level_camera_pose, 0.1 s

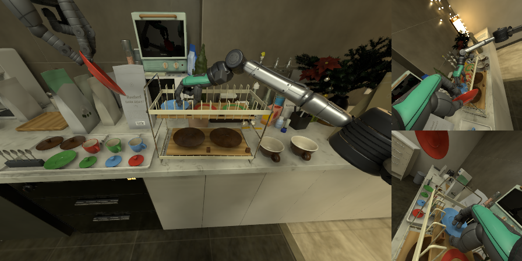R -40 212 460, -32 94 12, -89 -34 31, 23, tips 15 27 125, 24 66 125, 6 66 125, -10 40 66, -22 40 59. L -219 31 287, 21 97 14, -79 25 -56, 0, tips 16 -39 124, 24 -54 126, 7 -53 125, -10 -43 56, -22 -42 51. Base. Head 0 30. Camera 468, 0 59 81, 100 0 0
R490553365468594512411466531023t500500500i500500500m500500500r500500500l500500500 L445508322521597514421525444000t500500500i500500500m500500500r500500500l500500500 B500500500 E500500

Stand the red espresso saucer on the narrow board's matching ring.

R490551365469594512411467531023m500501500l501499501 Lt503486495i497508497m499508496l501500500
